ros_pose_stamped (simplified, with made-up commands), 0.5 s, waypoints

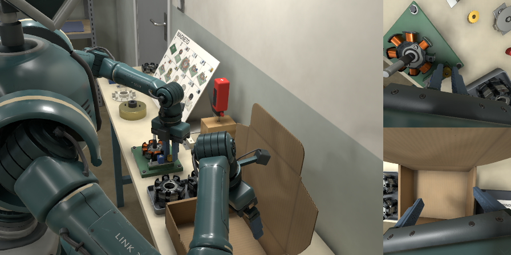R 417 -178 149, 36 10 -93, 26 -97 0, 110. L 390 233 46, 1 0 -100, 62 -79 1, 19. Base. Camera 95 -741 720, 30 82 -49, 94 -33 3
right_pose: {position: {x: 0.4169, y: -0.1781, z: 0.1487}, orientation: {x: -0.974, y: -0.128, z: -0.187, w: 0.025}}
right_gripper: {position: 0.1100}
left_pose: {position: {x: 0.3901, y: 0.2327, z: 0.0463}, orientation: {x: 0.945, y: 0.327, z: 0.005, w: 0.001}}
left_gripper: {position: 0.0194}
base: {forward: 0.0000, left: 0.0000, turn_left: 0.000}

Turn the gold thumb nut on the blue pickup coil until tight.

right_pose: {position: {x: 0.4170, y: -0.1781, z: 0.1486}, orientation: {x: -0.974, y: -0.128, z: -0.187, w: 0.025}}
left_pose: {position: {x: 0.3912, y: 0.2292, z: 0.0462}, orientation: {x: 0.999, y: -0.051, z: 0.002, w: -0.001}}
left_gripper: {position: 0.0151}
base: {forward: 0.0001, left: 0.0000, turn_left: 0.000}
